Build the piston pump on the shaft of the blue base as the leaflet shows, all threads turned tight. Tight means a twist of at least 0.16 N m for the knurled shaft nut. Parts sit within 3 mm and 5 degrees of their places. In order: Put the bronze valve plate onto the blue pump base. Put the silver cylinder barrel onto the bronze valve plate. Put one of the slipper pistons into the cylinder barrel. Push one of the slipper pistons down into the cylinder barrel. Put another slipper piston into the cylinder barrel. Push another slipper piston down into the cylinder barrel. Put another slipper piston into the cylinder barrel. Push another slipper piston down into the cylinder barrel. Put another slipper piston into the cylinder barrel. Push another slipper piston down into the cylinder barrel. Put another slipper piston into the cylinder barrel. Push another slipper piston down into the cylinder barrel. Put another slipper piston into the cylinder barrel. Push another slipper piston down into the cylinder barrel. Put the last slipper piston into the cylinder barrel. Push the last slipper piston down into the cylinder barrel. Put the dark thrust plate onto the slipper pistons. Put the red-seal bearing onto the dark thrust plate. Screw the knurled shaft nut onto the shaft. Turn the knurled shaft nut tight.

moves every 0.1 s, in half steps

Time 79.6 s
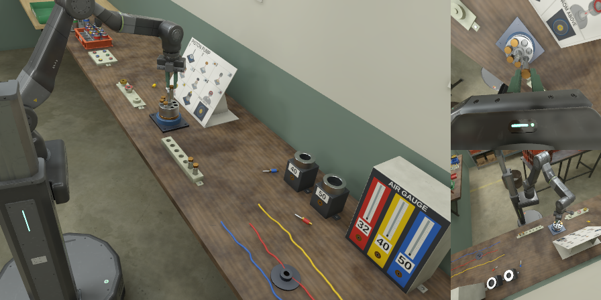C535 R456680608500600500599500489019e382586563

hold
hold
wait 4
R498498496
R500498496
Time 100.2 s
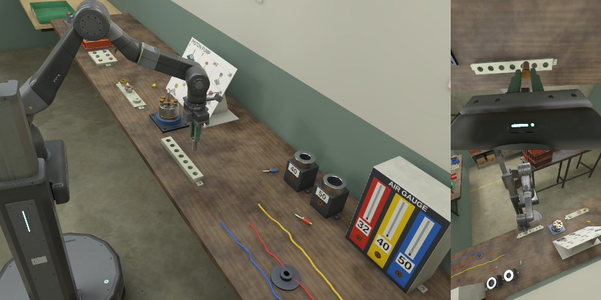C535 R486693538500600500554500416019e404591534

R487474602
R485476603
R485478603
R485480603
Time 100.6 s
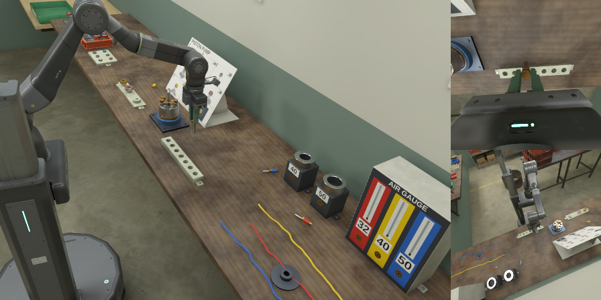C535 R483689560500600500554500416019e400590543

R485480603
R486480600
R486478600
R487478602
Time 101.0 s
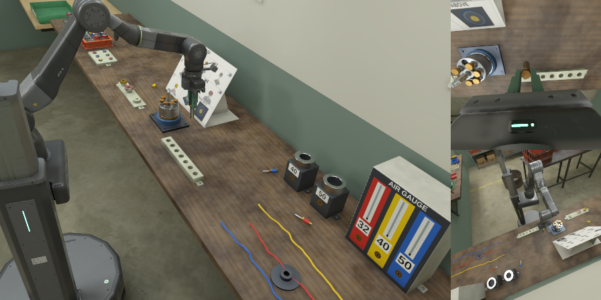C535 R480685579500600500554500416019e398591553

R484480601
R484480601
R481480600
R476482598
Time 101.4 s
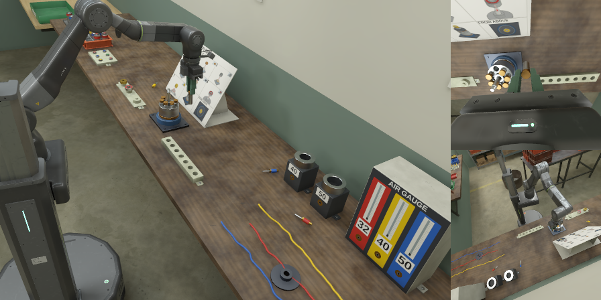C535 R476681604500600499554500416019e396595563

R465482594
R454486589
R442494565
R434500538
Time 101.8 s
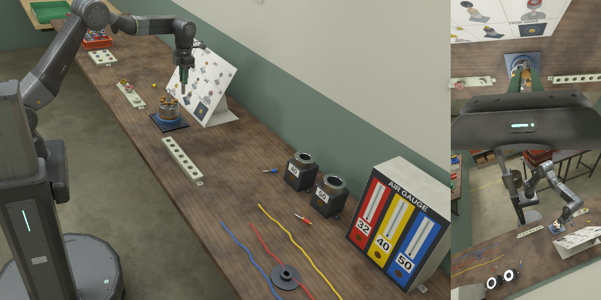C535 R465679621500600500554500416019e391597571

R438502510
R450504493
R473504491
hold
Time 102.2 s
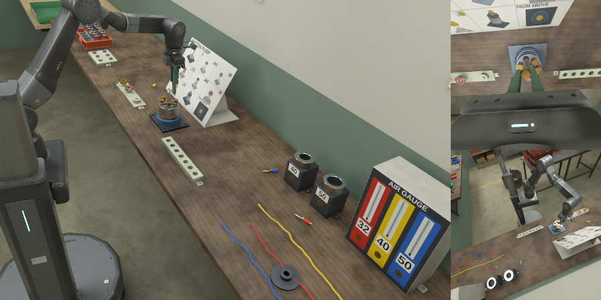C535 R457680620500600500554500416019e385591570

R497500499
hold
hold
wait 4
R500496496
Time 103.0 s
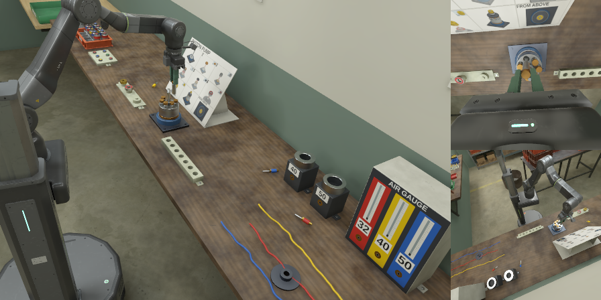C535 R457680620500600500554500416019e385591570

hold
R498498496
hold
hold
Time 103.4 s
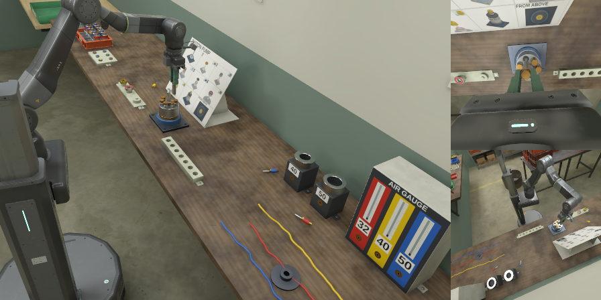C535 R457680620500600500554500416019e385591570

R499518498
R499536498
R497544499
R497540499
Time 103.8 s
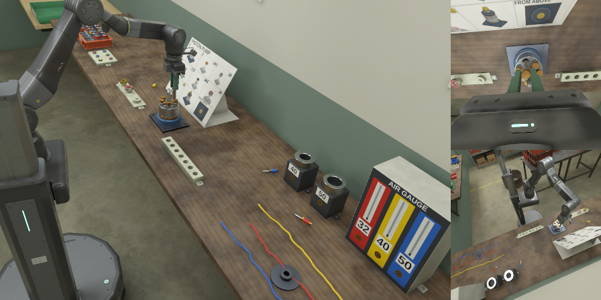C535 R457688620500600500554500416019e386593571

R497532499
R499526498
R499522498
R499522498500500500513
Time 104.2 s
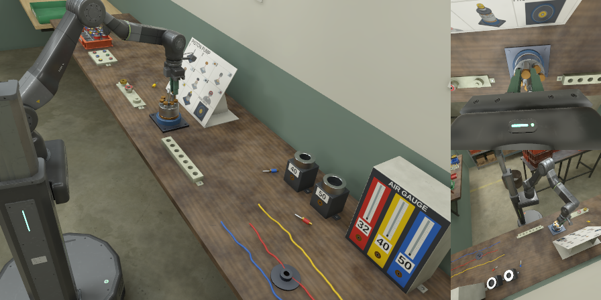C535 R457693620500600500554500416019e387595572

R499518498
R497514499
hold
R497492499
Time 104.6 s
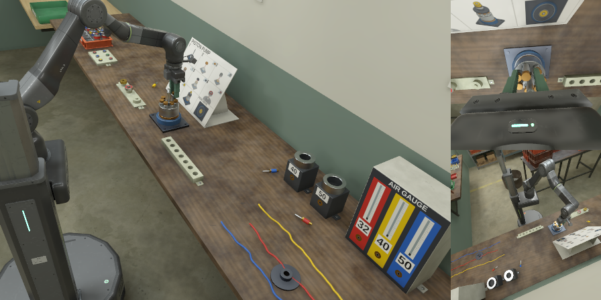C535 R457695620500600500554500416032e388596573

R496466497
R497442499
R495446507
R487468515
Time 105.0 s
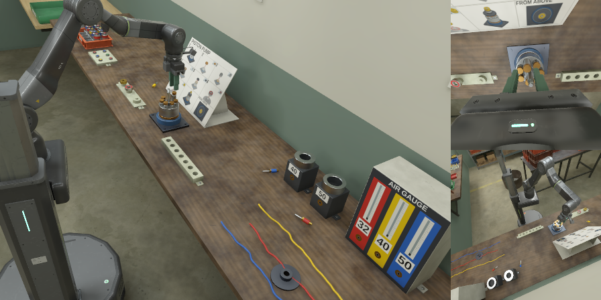C535 R456686621500600500554500416032e386593571

R484492521
R484510521
R492528511
R497536499
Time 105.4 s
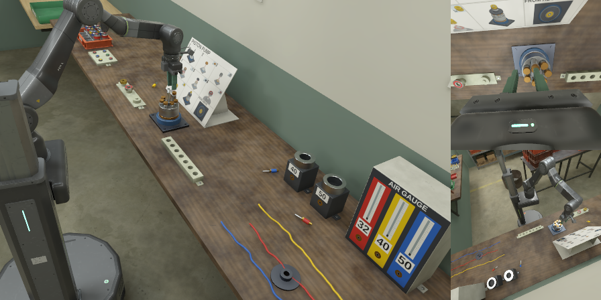C535 R454689625500600500554500416032e385594574

R500538496
R498536496
R497540499
R497542499
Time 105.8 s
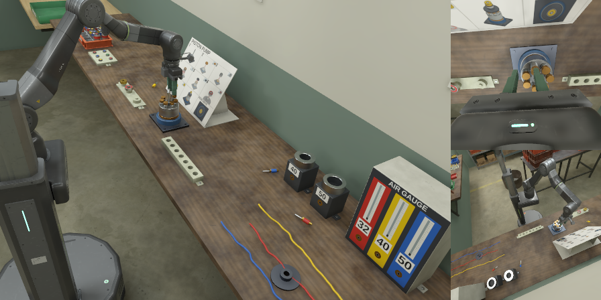C535 R454695624500600500554500416032e386596575

R497540499
R496536497
R496528497
hold
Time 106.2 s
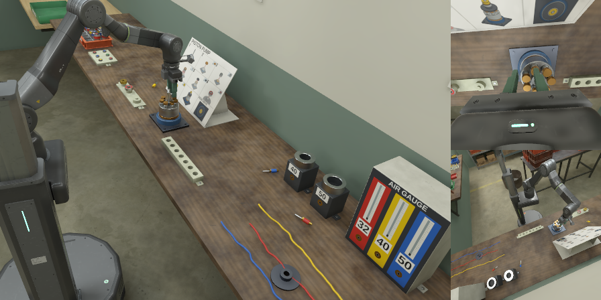C535 R454697624501600499554499416032e387597576

hold
R496502497
R496472497
R499434498
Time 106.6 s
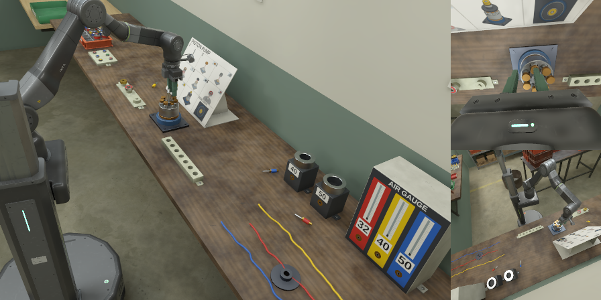C535 R454694624500600499554499416032e387597575

R496408497
R496418497
R497442499
R500470500
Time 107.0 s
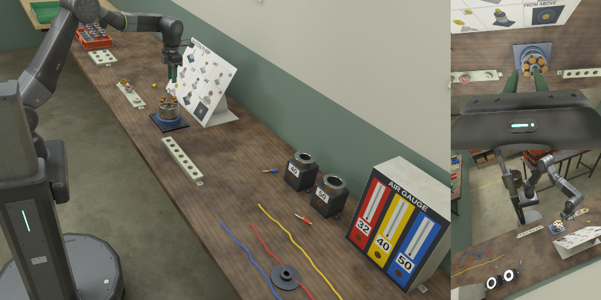C535 R454679624500600500554500416032e383591572

hold
hold
hold
R496498497
B497498494
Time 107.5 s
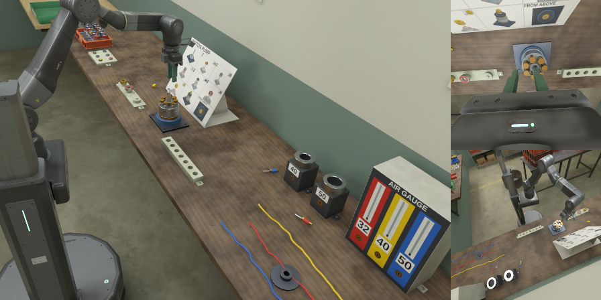C535 R454679624500600500554500416032e383591571

B491494484
B484489473
B477485463
B470482453
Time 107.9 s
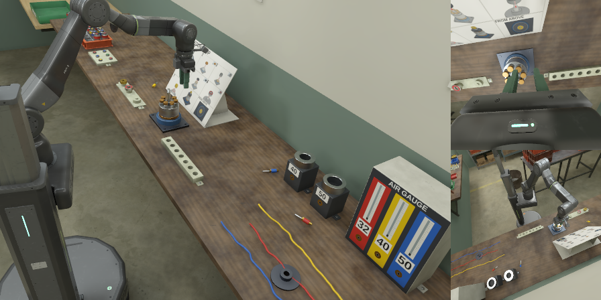C535 R472679608500600500546500411032e394591564

B465479444
R498498496 B460477436
B457475430
B454473425
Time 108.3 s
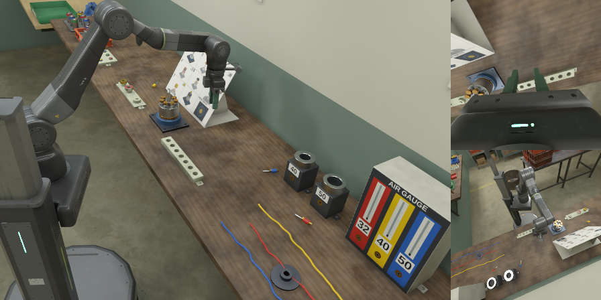C535 R505679566500600500528500404032e419591540

B452472422
B450472420
B450472421
B452472422
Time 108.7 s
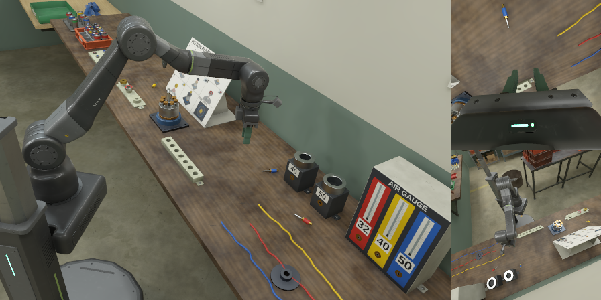C535 R534679509500600500505500400032e443591504

B454473426
B457475430
B461477437
B466480444
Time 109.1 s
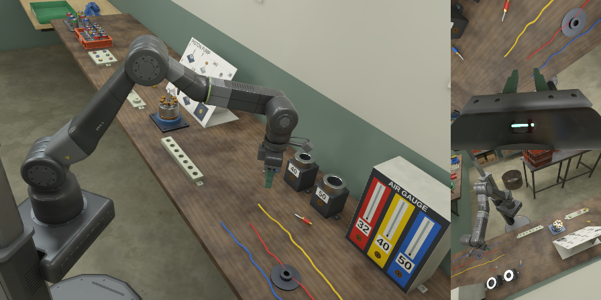C535 R546679461500600500486500401032e457591468

B471483454
B478486463
B485490474
B491494485
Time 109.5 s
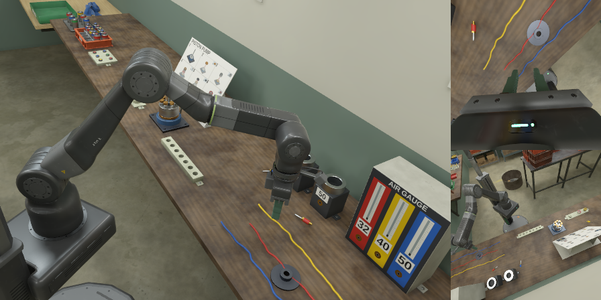C535 R549679428500600500475500403032e462591447

hold
hold
hold
hold
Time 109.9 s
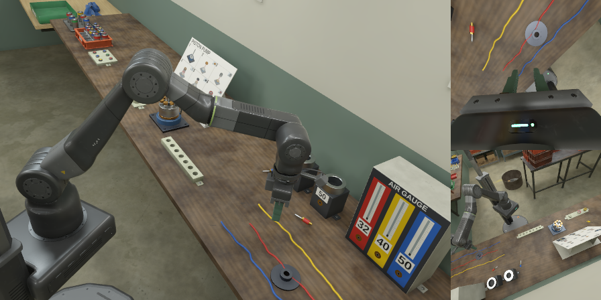C535 R549679428500600500474500403032e462591445

hold
hold
hold
R504518489500500500524
R508542476
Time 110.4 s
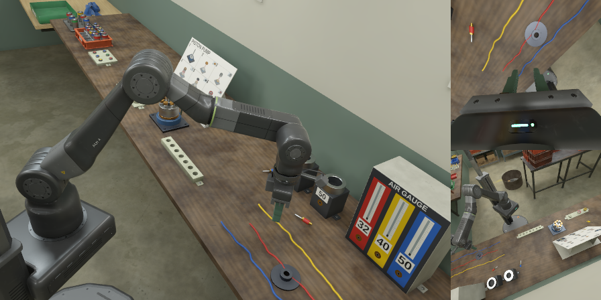C535 R549680427500600500474500403032e463592445

R513562463
R515572457
R519578456
R518578454
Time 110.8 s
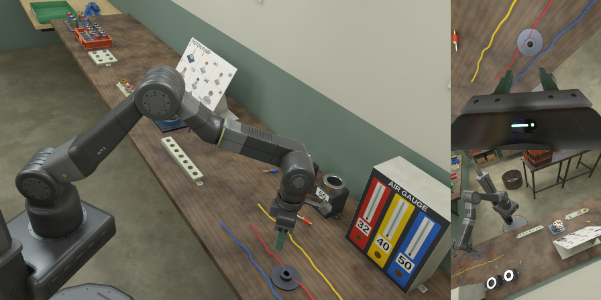C535 R552693420499600500474500403056e471600440

R516576455
R515572457
R513556467499500498500
R509540478
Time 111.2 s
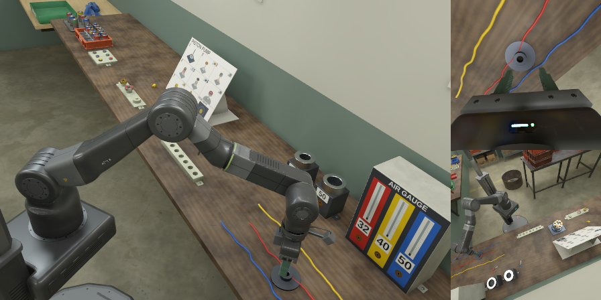C535 R557711410499600500474500403056e478610435

R503520488
hold
hold
hold
hold
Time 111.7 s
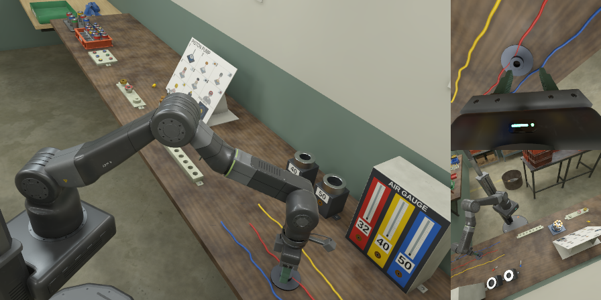C535 R558713408500600500474500403056e479612434

R510510515
R518522529
R517536525
R509540514
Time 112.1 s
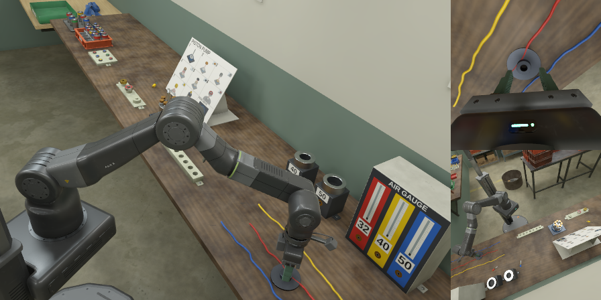C535 R561718412500600500474500403056e482616436

R503538505
R499528503
R498516501
hold
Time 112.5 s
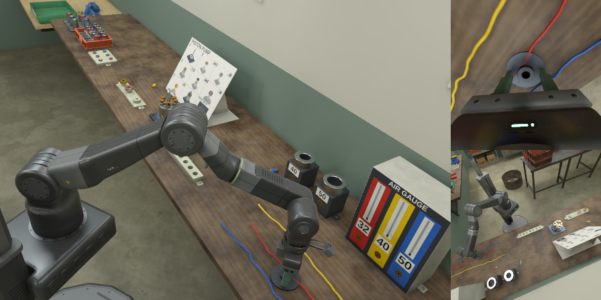C535 R561724413500600500474500403056e484620437

hold
R498496501500500500460
R498498501500500500460
R498498501500500500460
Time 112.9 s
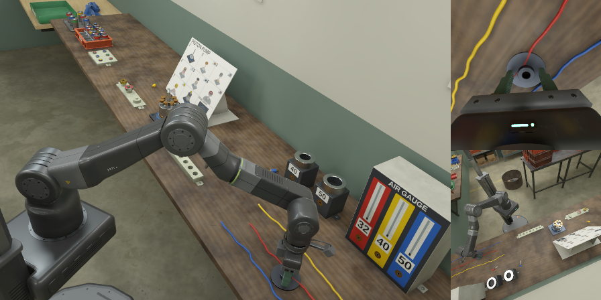C535 R561725413500600500474500403044e484620437

R497498499500500500460
R497498499500500500465
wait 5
R498470501
R498440501
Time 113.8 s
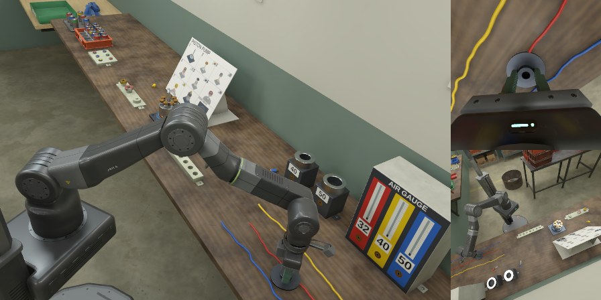C535 R561723413499600500474500403036e483619437

R498410501
R496396502
R498388501
R497390499
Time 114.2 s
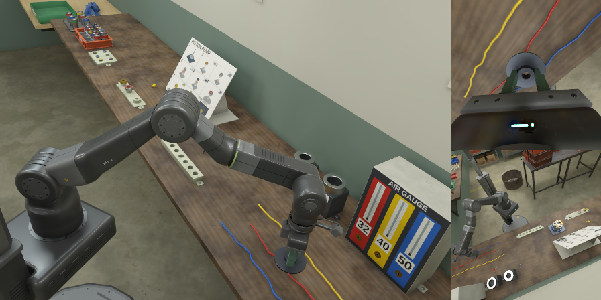C535 R561702413500600500474500403036e478610437

R497392499
R500392500
R498394501
R498400501
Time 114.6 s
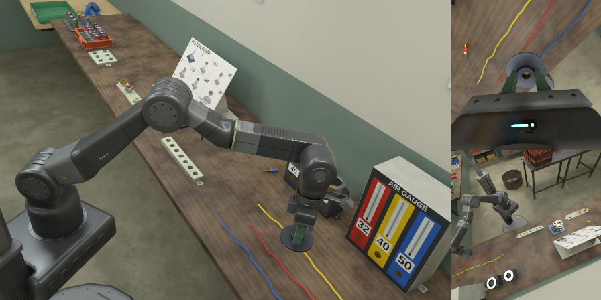C535 R561683413500600500474500403036e473604438

R497418499
R497440499
R498468501
R498488501
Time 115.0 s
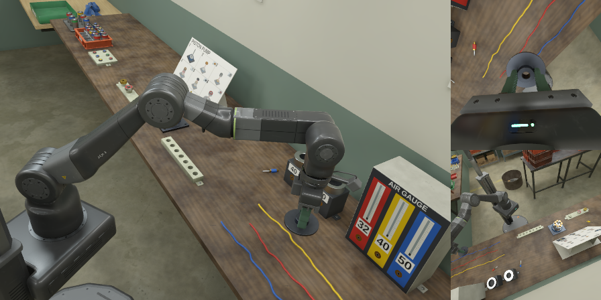C535 R561667413500600500474500403036e472602438

hold
hold
hold
B504503506
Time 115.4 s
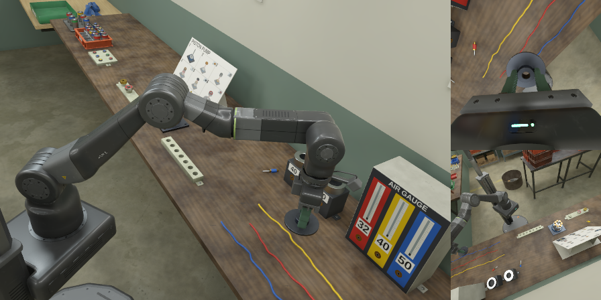C535 R561667413500600500474500403036e472602438

B511508516
B520514527
B527520537
B534525547
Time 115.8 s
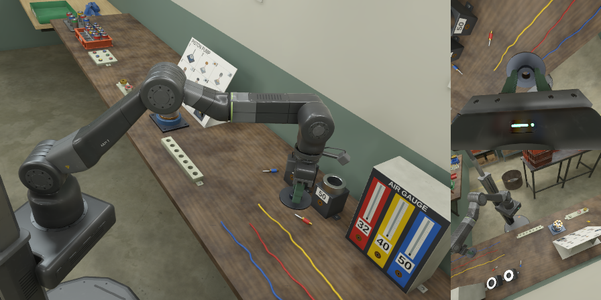C535 R560667440500600500483500401036e469602454

B540530556
B545534564
B548538570
B551541575
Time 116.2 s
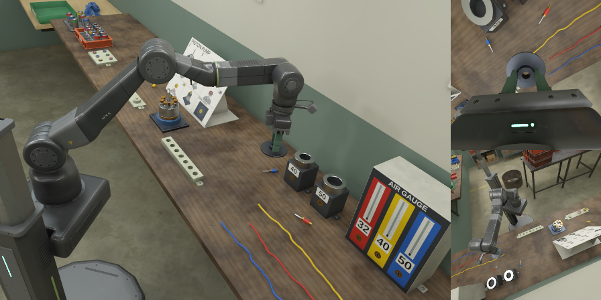C535 R550667500500600500503500400036e459602492

B553543577
B554543579
B553543578
B552541576
